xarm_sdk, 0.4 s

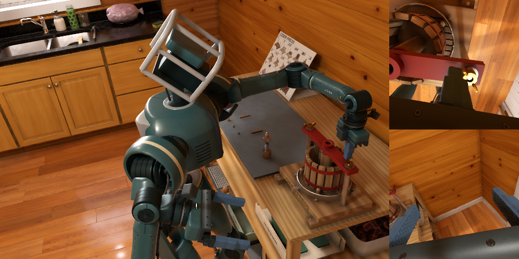R 353 -330 438, 87 39 -31, 41 -91 0, 110. L 530 207 269, -1 0 -100, 59 -80 0, 0. Base. Camera 550 -823 1047, -42 72 -55, 89 44 -10
right.set_servo_cartesian([352.8, -330.0, 438.5, 179.6, -71.7, 24.7])
right.set_gripper_position(850)
left.set_servo_cartesian([530.1, 206.7, 268.5, -179.8, 0.3, 36.4])
left.set_gripper_position(0)
base.move(0.0, 0.0, 0.0)

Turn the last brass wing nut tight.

right.set_servo_cartesian([352.9, -329.9, 438.5, 179.6, -71.7, 24.7])
left.set_servo_cartesian([536.5, 209.7, 268.5, -179.7, 0.1, 36.3])
